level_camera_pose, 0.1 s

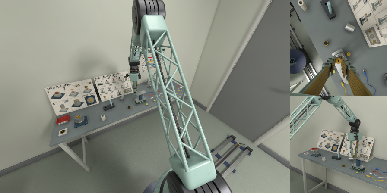R -104 610 886, 0 100 1, 9 -1 100, 25. Base. Camera 776, 0 61 80, 100 0 0
R474653471500600501509499600025 B500500500

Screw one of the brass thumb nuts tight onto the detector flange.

R474653471500600500534500594000
